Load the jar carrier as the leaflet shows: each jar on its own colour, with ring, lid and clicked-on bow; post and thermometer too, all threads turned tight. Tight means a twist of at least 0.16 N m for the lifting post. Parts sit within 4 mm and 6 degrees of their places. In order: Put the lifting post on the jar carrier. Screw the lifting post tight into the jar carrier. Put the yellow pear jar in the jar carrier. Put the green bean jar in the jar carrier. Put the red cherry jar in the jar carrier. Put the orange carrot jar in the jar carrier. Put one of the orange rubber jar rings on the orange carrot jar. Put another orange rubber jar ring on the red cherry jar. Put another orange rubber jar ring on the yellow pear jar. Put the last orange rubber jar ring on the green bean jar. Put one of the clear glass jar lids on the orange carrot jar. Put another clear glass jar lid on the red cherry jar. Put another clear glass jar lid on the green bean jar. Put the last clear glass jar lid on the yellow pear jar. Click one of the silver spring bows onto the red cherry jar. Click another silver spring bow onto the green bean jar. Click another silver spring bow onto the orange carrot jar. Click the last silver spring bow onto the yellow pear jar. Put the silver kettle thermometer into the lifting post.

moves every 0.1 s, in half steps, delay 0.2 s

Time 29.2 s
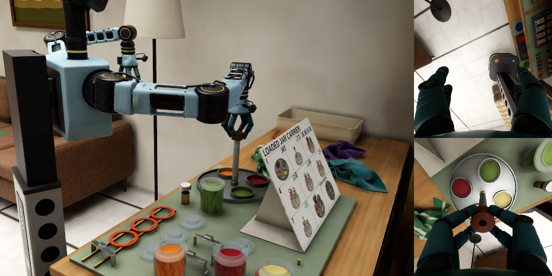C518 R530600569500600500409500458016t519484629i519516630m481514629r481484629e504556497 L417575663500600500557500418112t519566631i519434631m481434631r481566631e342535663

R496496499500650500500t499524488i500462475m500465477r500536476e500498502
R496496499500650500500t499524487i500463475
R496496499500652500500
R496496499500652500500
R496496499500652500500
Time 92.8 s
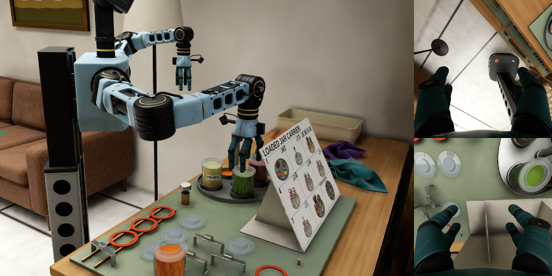C518 R532602510501600500554499584085t518449631i519551631m481551631r481449631e471558464 L476575671500600500519500402112t519566631i519434631m481434631r481566631e407535701

R431516366498504502500
R427518369498504502500
R425518371498504502500
R424520374498504502500e395476485
R422520374
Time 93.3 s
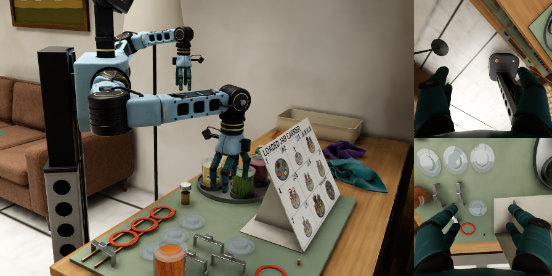C518 R517605480501600501557499582085t518449631i519551631m481551631r481449631e448553453 L476575671500600500519500402112t519566631i519434631m481434631r481566631e407535701

R420522376500504500500
R416524377500504500500
R415524379500506500500
R413524382
R414524388498504502500
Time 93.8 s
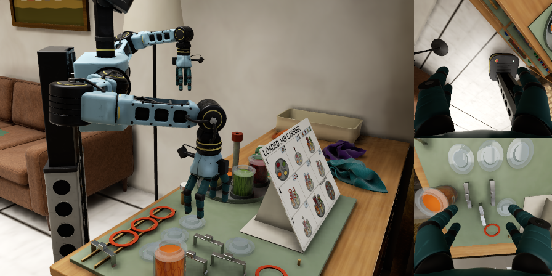C518 R502610455500600501559499581085t518449631i519551631m481551631r481449631e427548451 L476575671500600500519500402112t519566631i519434631m481434631r481566631e407535701

R420522397498504500500e447494512
R434520419e461500509
R451518442498502500500
R470512467
hold
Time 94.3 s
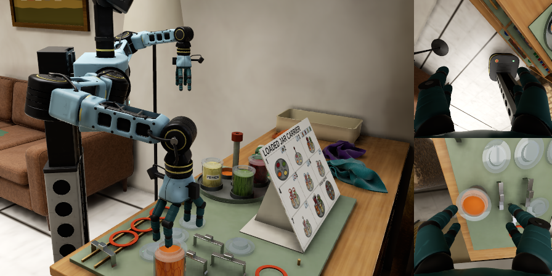C518 R487615434500600501561499579085t518449631i519551631m481551631r481449631e415546454 L476575671500600500519500402112t519566631i519434631m481434631r481566631e407535701

hold
hold
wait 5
R500500502
R501500504
hold
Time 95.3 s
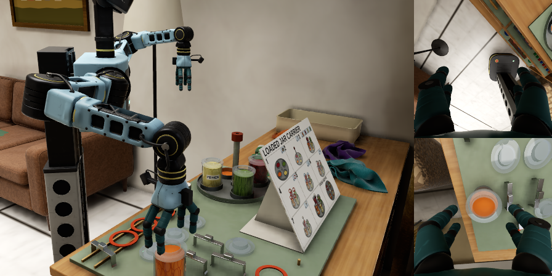C518 R484616431500600500561500579085t518449631i519551631m481551631r481449631e413546454 L476575671500600500519500402112t519566631i519434631m481434631r481566631e407535701

hold
hold
R493512505
R488528510500502498500
R488548510
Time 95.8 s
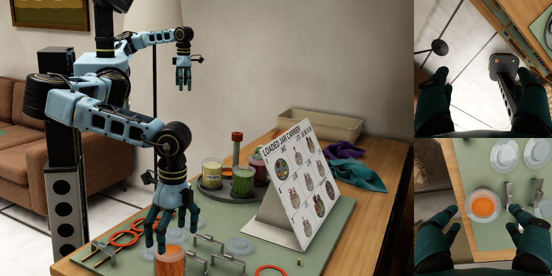C518 R484616432500600500561500579085t518449631i519551631m481551631r481449631e413546454 L476575671500600500519500402112t519566631i519434631m481434631r481566631e407535701

R491560506t500505500i500495500m500494500r500506500
R494558503t500511500i500488500m500488500r500512500
R498546500t500511500m500488500r500512500
R498528500t500511500i500489500m500488500r500512500
Rt500504500r500507500
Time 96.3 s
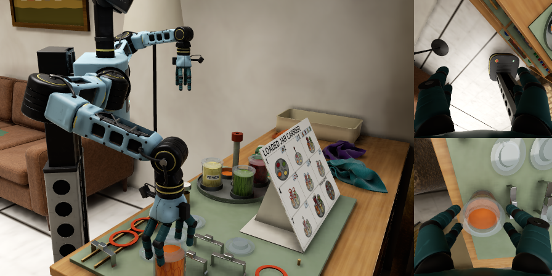C518 R483626433500600500562500578072t518456632i519544631m481544631r481456631e413546454 L476575671500600500519500402112t519566631i519434631m481434631r481566631e407535701

Rt500515498i500475496m500474496r500525496
Rt500527493i500458487m500457487r500542487
Rt500532491i500454483m500452482r500548482
Rt500530492
Rr500546483
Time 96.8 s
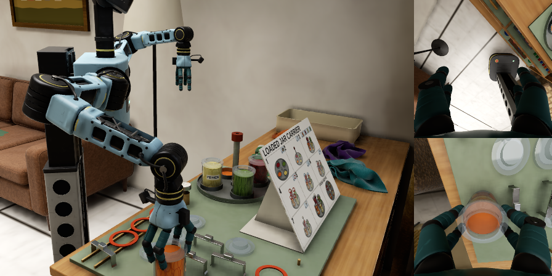C518 R483629433500600500562500578058t519463631i519537631m481538631r481462631e414546453 L476575671500600500519500402112t519566631i519434631m481434631r481566631e407535701

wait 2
R498478502
R501454508
R507422527
R512400553e481488508
R519390582e485494505
R525392603500502500500
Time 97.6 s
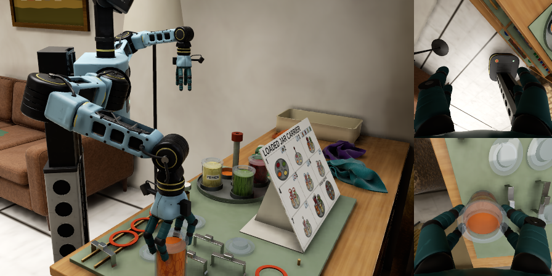C518 R484622435500600500562500578057t519463630i519537631m481538631r481462631e413545454 L476575671500600500519500402112t519566631i519434631m481434631r481566631e407535701

R530402617
R531414626
R532424630
R533430634
R533434636
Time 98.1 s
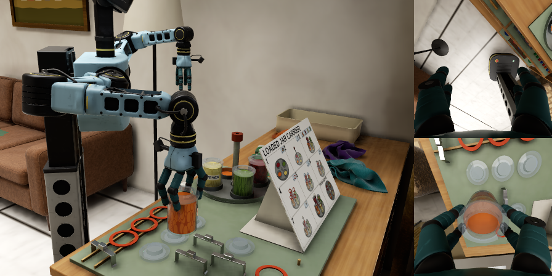C518 R489603456500600499563500578057t520463630i519537631m481538631r481462631e412544454 L476575671500600500519500402112t519566631i519434631m481434631r481566631e407534701

R536436638502502500500
R536440640e603526487
R536442642
R536446642
R534446642502502500500
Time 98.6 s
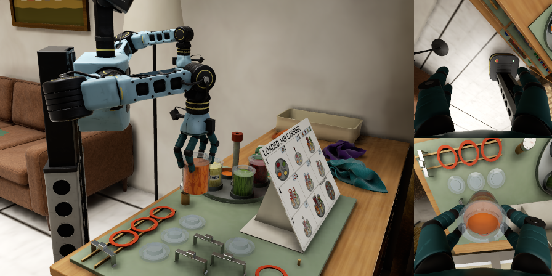C518 R497590483500600499563500577057t520463630i519537631m481538631r481462631e426546452 L476575671500600500519500402112t519566631i519434631m481434631r481566631e407534701

R534448642
R535448644
R537450644e666524571
R537452644e650502584 Le500498500
R535454644502500500500e629474592
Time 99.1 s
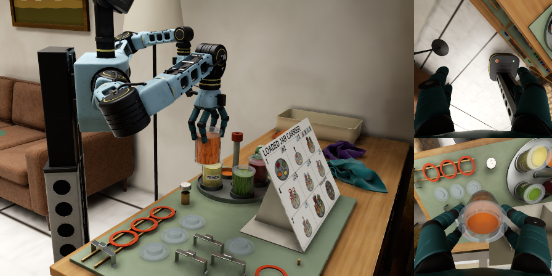C518 R504580511500600500564500577057t520464630i519537631m481538631r481462631e455553455 L476575671500600500519500402112t519566631i519434631m481434631r481566631e407535701

R535454644e611452597
R532454643500502500500t499528493i501455483m501454482r501546483e594432603
R534456642i501455483m501454482r501546483e576420604
R534460642i501455483m501454482r501546483e561410611
R537464644502502498500i501455483m501454482r501546483e545408614
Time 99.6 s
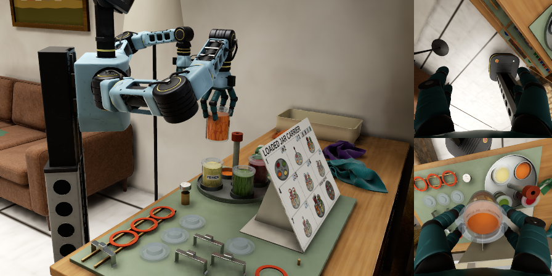C518 R512572540499600500565501576057t520463630i519537631m481538631r481462631e482549474 L476575671500600500519500402112t519566631i519434631m481434631r481566631e407535701

R537472644i501455483m501454483r501546483e541428623
R539484643i502455483m501454483r501546483e536452630
R538510639i502455483m502454483r502546483e534482630
R535538634504502497500i502455483m502454483r502546483e529502623
R529572615i502455483m502454483r502546483e523522602
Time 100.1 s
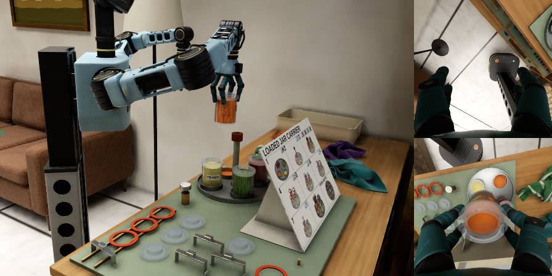C518 R519567566498600499565502576057t520463630i519537631m481538631r481462631e493533498 L476575671500600500519500402112t519566631i519434631m481434631r481566631e407535701

R523600591i502455483m502454483r502546483e518536576
R515624558i502455483m502454483r502546483
R508638533i502455483m502454483r502546483
R502646512502500498500i502455483m502454483r502546483
R500648502i502455483m502454483r502546483
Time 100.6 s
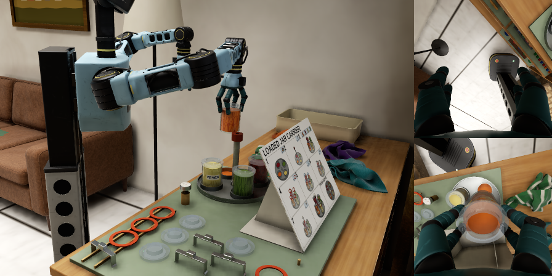C518 R525584589499600499566501575057t520463630i519537631m481538631r481462631e498537518 L476575672500600500519500402112t519566631i519434631m481434631r481566631e407535701

R498644498i502455483m502454483r502546483
R497634496i502455483m502454483r502546483
R497610494i502455483m502454482r502546483
R497580494i502455483m502454482r502546483
R499546494i502455483m502454482r502546483
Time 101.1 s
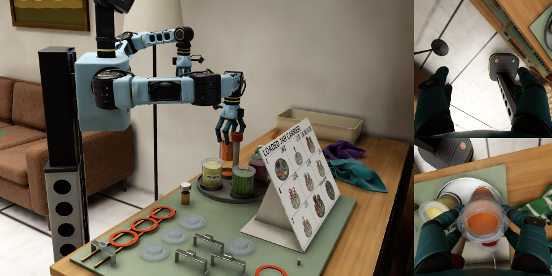C518 R526613591499600499566501575057t520464630i519537631m481538631r481462631e500551519 L476575671500600500519500402112t519566631i519434631m481434631r481566631e407535701

Ri502455483m502454483r502546483
Ri502455483m502454482r502546483
Ri502455483m502454482r502546483
Ri502455483m502454482r502546483
Ri502455483m502454482r502546483
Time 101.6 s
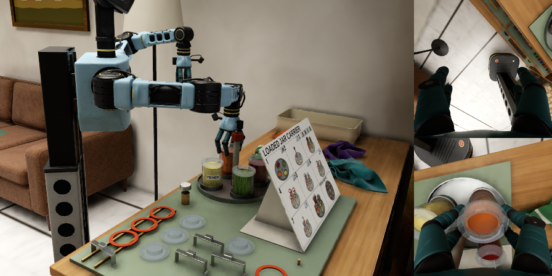C518 R526622590500600500566501575057t520464630i519537631m481538631r481462631e500556519 L476575671500600500519500402112t519566631i519434631m481434631r481566631e407535701

Rt498528493i503455483m502454482r503546483
Ri503455483m503454482r503546483
Ri503455483m503454482r503546483
Ri503455483m503454482r503546483
Ri503455483m503454482r503546483
Ri503455483m503454482r503546483
Ri503455483m503454482r503546483
Ri503455483m503454482r503546483
R497496494i503455483m503454482r503546483
Ri503455483m503454482r503546483
Ri503455483m503454482r503546483
Ri503455483m503454482r503546483
Ri503455483m503454482r503546483
Ri503455483m503454482r503546483
Ri503455483m503454482r503546483
R497502496i503455483m503454482r503546483
R497514496i503455483m503454482r503546483
R497524496502500498500i503455483m503454482r503546483
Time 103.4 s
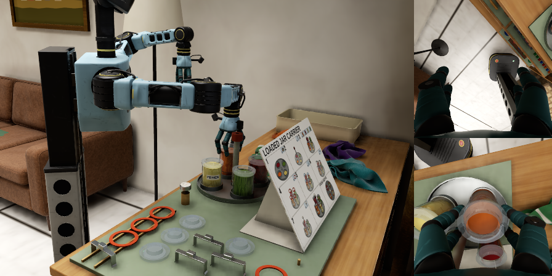C518 R526622590500600500566501575057t519463630i519537631m481538631r481462631e500556518 L476575671500600500519500402112t519566631i519434631m481434631r481566631e407535701

R497528496i503455483m503454482r503546483
R497522496i503455483m503454482r503546483
Ri503455483m503454482r503546483
R498500498500500500500i503455483m503454482r503546483
R498496498i503455483m503454483r503546483
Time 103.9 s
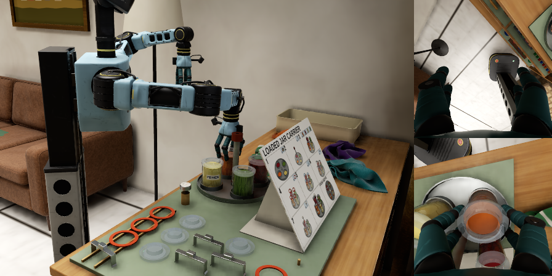C518 R526626590500600500566500575057t519463630i519537631m481538631r481462631e500559518 L476575671500600500519500402112t519566631i519434631m481434631r481566631e407535701

Ri503455483m503454483r503546483
Ri503455482m503454482r503546482
R498500498t499524495i502459486m502458486r502542486
Rt499520498i503468493m503466492r503535492
Rt499502503i502487502m502487502r502513502
Rt499482503i501513504m501511504r501489504
R497500496t500475500i500523501m500522501r500478501
R497502496i500527498m500526498r500475498
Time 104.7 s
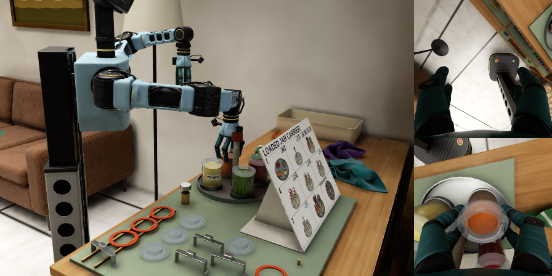C518 R526627590500600500566500575060t519461632i519538632m481539632r481461632e500559518 L476575671500600500519500402112t519566631i519434631m481434631r481566631e407535701

Rt500487498
Rt500493498i500511497
hold
R498496498
R498476498
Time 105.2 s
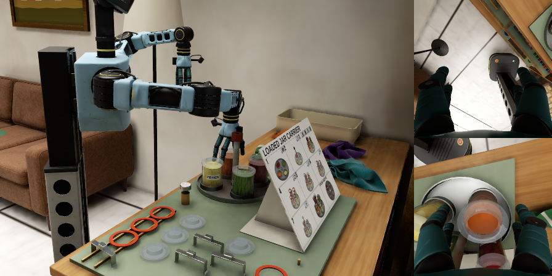C518 R525627590500600500566500575112t519435631i519565632m481565632r481435631e500559518 L476575671500600500519500402112t519566631i519434631m481434631r481566631e407535701

R497454496m500501500r500499500
R487432484500498500500e500466480
R474420468t500506501i500494500m500494500r500506500e497456460
R450424440500494500500t500513501i500488500m500488500r500512500
R430438415500492500500t500513500i500488500
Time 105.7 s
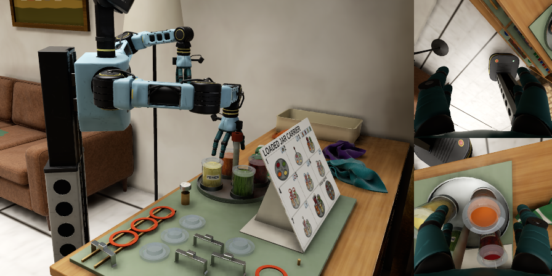C518 R525622590500600500566500575112t519434631i519566631m481566631r481434631e500556517 L476575671500600500519500402112t519566631i519434631m481434631r481566631e407535701

R415456392500488502500t500511500i500489500m500490500r500511500
R410470378498486502500t500511500i500489500m500489500r500511500
R411484372498486502500t500511494i500489496m500489498r500511498
R415492367498486502500t500511489i500489491m500490493r500511492
R422500364498486502500t500516482i500485485m500488487r500513486e421502370
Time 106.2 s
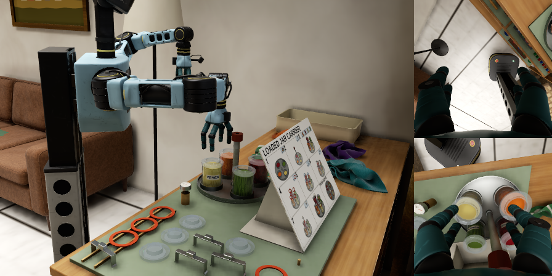C518 R511609571501600501560498580080t519453631i519549631m481549632r481451631e496550498 L476575671500600499519499402112t519566631i519434631m481434631r481566631e407535701

R430506360498484502500t500514485i500484484m500484483r500516483e405504371
R437512357496484503500t500511489i500487487m500486485r500513486
R447516355496484503500t500509494i500491491m500490489r500509490
R458520351496482503500t500508497i500492494m500492493r500508493
R472524349498482502500t500503499i500493497m500492497r500508497
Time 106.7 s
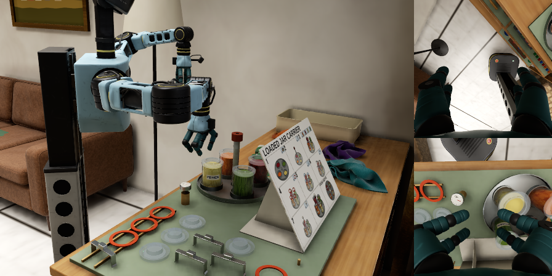C518 R497610544502600501552498586038t519474611i519528613m481529614r481471614e480551471 L476575671500600499519499402112t519566631i519434631m481434631r481566631e407535701

R486526348498482502500t500503500i500498499m500497499r500503499
R498528348498482502500t500501500i500499500m500498500r500502500
R515530351496482503500t500504498i500496497m500496497r500504497
R530532352496482501500t500500499i500499499m500499499r500501499
R545532356496482501500t500503499i500495498m500495498r500505498
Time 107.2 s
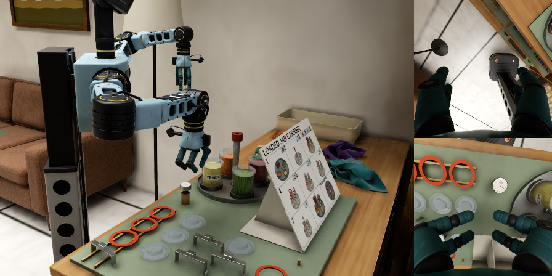C518 R493615514500600502541498591025t519480609i519522609m481522610r481478609e449556453 L476575671500600500519500402112t519566631i519434631m481434631r481566631e407535701

R556534360498482498500t500499501i500500501m500500501r500500501
R568534363498482498500m500500501
R578534370498484498500
R587534376496484499500
R594534383496484499500
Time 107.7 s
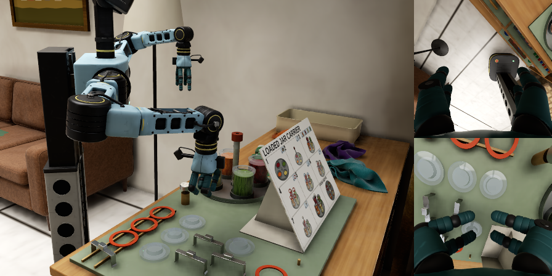C518 R504621487500600502529498596022t519481609i519519608m481519609r481481609e436556451 L476575671500600500519500402112t519566631i519434631m481434631r481566631e407535701

R602536390498484498500
R607538395498486498500
R610544402498488498500e601504528
R611548408497488496500e615504540
R607554417495488497500
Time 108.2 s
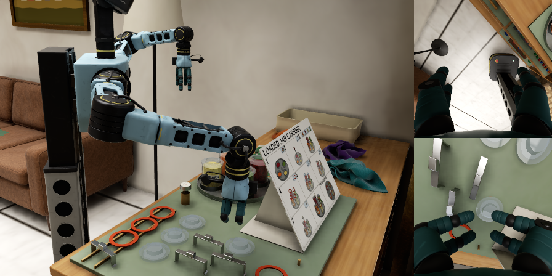C518 R524629464499600502519499598023t519481609i519520609m481519609r481481609e448556453 L476575671500600500519500402112t519566631i519434631m481434631r481566631e407535701

R596558427495490495500
R574556448495492495500
R547552467
R523536483
hold
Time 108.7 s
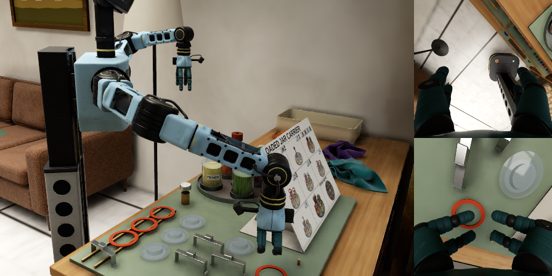C518 R543640450499600502512499599023t519481609i519520609m481519609r481480609e471559464 L476575671500600500519500402112t519566631i519434631m481434631r481566631e407535701

hold
hold
hold
hold
hold
hold
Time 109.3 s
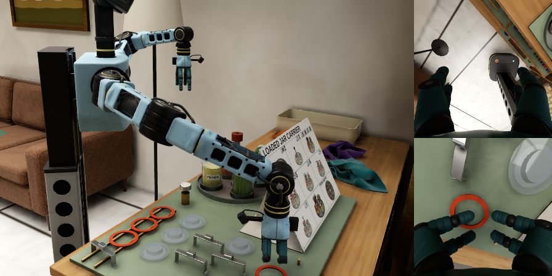C518 R545644449500600500511500599023t519481609i519520609m481519609r481480609e475562467 L476575671500600500519500402112t519566631i519434631m481434631r481566631e407535701

hold
hold
R498498502
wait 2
R496508503
R496520503
R496532503
R496538503500498502500
R496536503
R496530503
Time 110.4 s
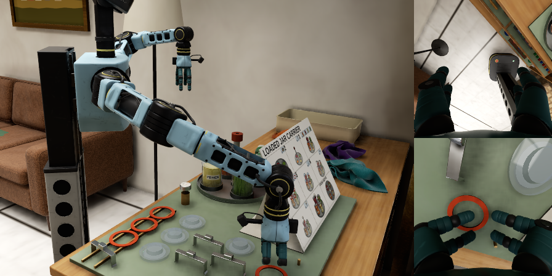C518 R545645449500600500511500599023t519481609i519520609m481519609r481480609e476563468 L476575671500600500519500402112t519566631i519434631m481434631r481566631e407535701

hold
hold
R498500500
Rt500505500i500495500m500495500r500505500
hold
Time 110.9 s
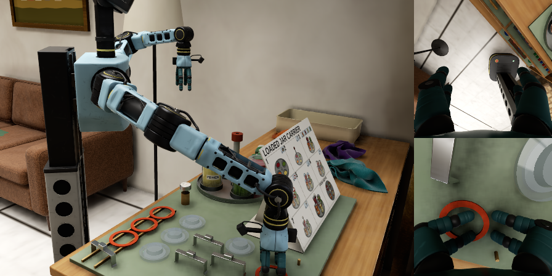C518 R545652449499600500510500599023t519481609i519520609m481519609r481480609e478566470 L476575671500600500519500402112t519566631i519434631m481434631r481566631e407535701

Rt500505500m500495500r500505500
Rt500505500i500495500m500495500r500505500
Rt500505500i500495500m500495500r500505500
Rt500505500i500495500m500495500r500505500
Rt500505500i500495500m500495500r500505500
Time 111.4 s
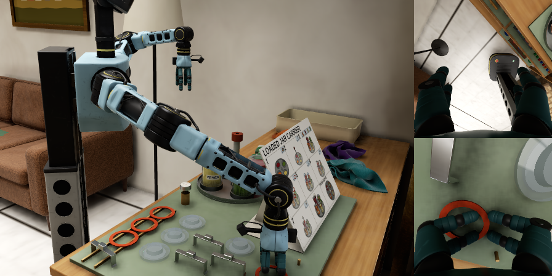C518 R545652449499600500510500599010t519488609i519514609m481513609r481487609e478567470 L476575671500600500519500402112t519566631i519434631m481434631r481566631e407535701

Rt500501499i500499499m500499499r500501499
Rt500502497i500497497m500496496r500504496
Rt500504496i500494495m500494495r500506495
Rm500493495r500507495
hold
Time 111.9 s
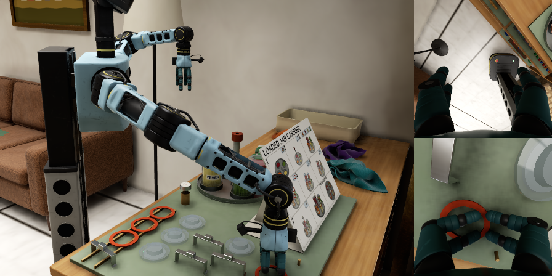C518 R545652449499600500510500599006t519489609i519512609m481512609r481488609e478567470 L476575671500600500519500402112t519566631i519434631m481434631r481566631e407535701

hold
R498476500
R494452503
R481416510
R463394521
R439386536
R420390549
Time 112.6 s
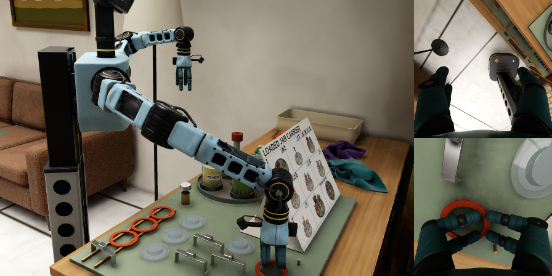C518 R544646449500600500510500599006t519489609i519512609m481512609r481488609e475563467 L476575671500600500519500402112t519566631i519434631m481434631r481566631e407535701

R404404562
R396416574
R394428587500502502500
R394436597
R400444608e428504487
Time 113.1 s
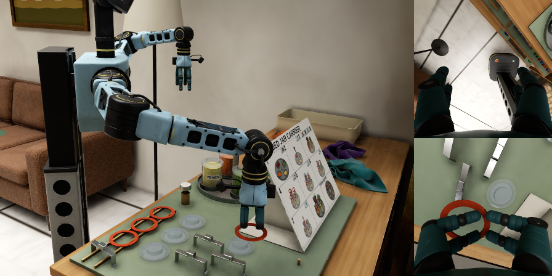C518 R530625459501600500510500599006t519490609i519512609m481512609r481488609e454556455 L476575671500600500519500402112t519566631i519434631m481434631r481566631e407535701

R408450617e448506493
R421456624e473508497
R433460632
R448464640
R464464645
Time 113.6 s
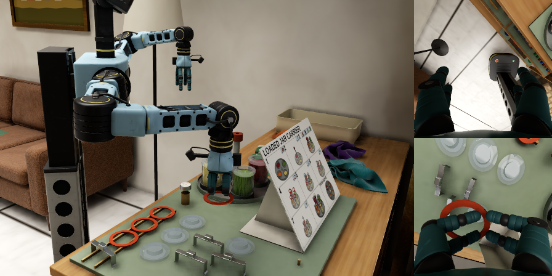C518 R511614480501600499511501599006t519490609i519512609m481512609r481488609e439556451 L476575671500600500519500402112t519566631i519434631m481434631r481566631e407535701

R480464648
R493464650502500502500
R507466651
R518468651
R526470650e634468577
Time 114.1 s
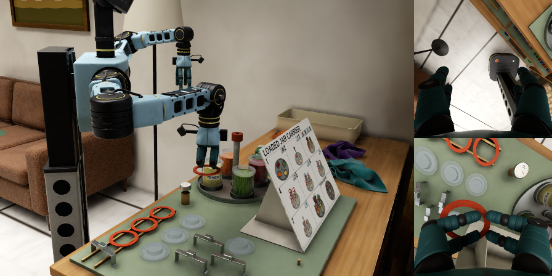C518 R504607509500600499511501599006t519490609i519512609m481512609r481488609e451554454 L476575671500600500519500402112t519566631i519434631m481434631r481566631e407535701

R531470649e629464592
R537472648e622464608
R541472647e608466614
R546476648
R548478648
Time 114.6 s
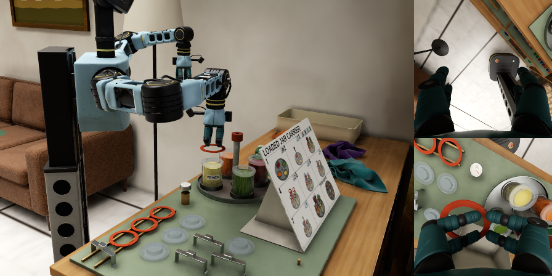C518 R510601538500600499511501599006t519490609i519512609m481512609r481488609e477548469 L476575671500600500519500402112t519566631i519434631m481434631r481566631e407535701

R548480648
R546484648
R544490649e547492646
R539498647e533494648
R532510641e520498643
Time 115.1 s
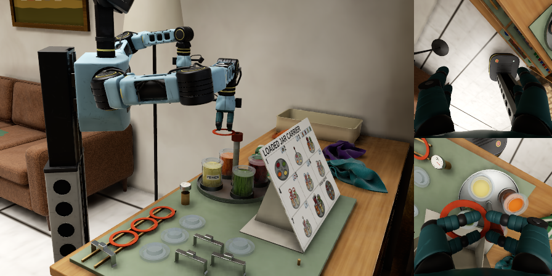C518 R518597564499600499511501599006t519490609i519512609m481512609r481488609e495544495 L476575671500600500519500402112t519566631i519434631m481434631r481566631e407535701

R525526627
R517548592502502498500
R509570557
R503594526
R499608508
